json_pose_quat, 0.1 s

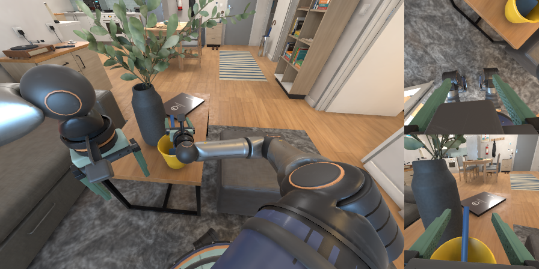R 549 -284 756, 90 -40 -19, -42 -89 -15, 78. L 347 -24 816, 0 0 -100, 0 -100 0, 80. Camera 104 -53 1129, 56 -47 -68, -64 -77 0
{"right": {"position": [0.549, -0.284, 0.756], "rotation": [0.083, 0.740, -0.216, 0.632], "gripper": 0.078}, "left": {"position": [0.347, -0.024, 0.816], "rotation": [0.000, 1.000, 0.000, 0.000], "gripper": 0.080}}

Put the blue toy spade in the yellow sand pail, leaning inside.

{"right": {"position": [0.524, -0.295, 0.785], "rotation": [0.084, 0.739, -0.216, 0.633], "gripper": 0.080}}
